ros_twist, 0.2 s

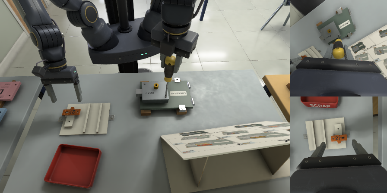R 449 -322 82, 40 -10 -91, -26 -97 0, 88. L 538 45 229, -3 3 -100, 74 67 0, 33. Base. Camera 870 -126 582, -56 15 -82, 28 96 -2

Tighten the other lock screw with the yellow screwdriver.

right_twist: {linear: {x: 0.011, y: -0.004, z: -0.022}, angular: {x: 0.00, y: 0.00, z: 0.00}}
right_gripper: {position: 0.088}
left_twist: {linear: {x: 0.000, y: 0.000, z: 0.000}, angular: {x: 0.00, y: 0.00, z: 0.00}}
left_gripper: {position: 0.024}
cmd_vel: {linear: {x: 0.000, y: 0.000}, angular: {z: 0.00}}
